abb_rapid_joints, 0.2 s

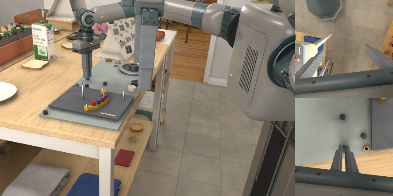R joints 91 59 -99 86 -89 82 -115, 636 -466 39, 0 0 -100, 61 79 0, 9. L joints 132 48 -100 116 124 -97 68, 459 242 353, 0 0 -100, 0 100 0, 128. Torso joints 714. Base. Camera 514 784 565, -12 -88 -45, -99 9 7
T_ROB_R: MoveAbsJ [90.7,58.5,-98.6,85.7,-89.0,82.1,-115.3], vmax, fine, tool0;
T_ROB_R: g_MoveTo 8.7;
T_ROB_L: MoveAbsJ [132.3,48.4,-100.4,116.2,124.3,-97.2,67.6], vmax, fine, tool0;
T_ROB_L: g_MoveTo 128.0;
Set_torso [713.8];
Set_base [0.0,0.0,0.0];

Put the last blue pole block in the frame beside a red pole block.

T_ROB_R: MoveAbsJ [93.5,58.7,-98.0,91.6,-89.2,85.6,-103.1], vmax, fine, tool0;
T_ROB_R: g_MoveTo 0.0;
T_ROB_L: MoveAbsJ [132.3,48.4,-100.4,116.3,124.3,-97.3,67.6], vmax, fine, tool0;
